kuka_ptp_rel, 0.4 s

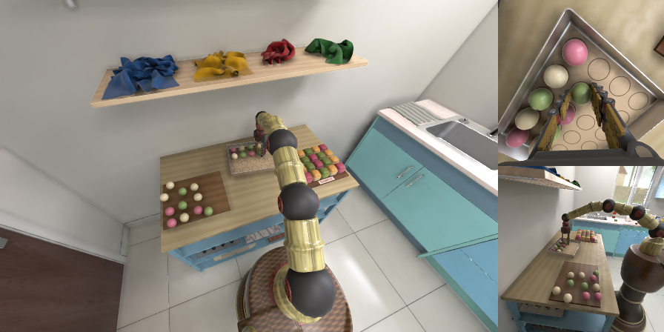R joints 11 60 13 44 0 63 -135, 827 -153 888, -1 0 -100, -83 -55 1, 43. Torso joints 256. Base. Camera 56 167 1742, 60 -19 -77, -29 -96 0

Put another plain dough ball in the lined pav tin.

GRIP(52.0)
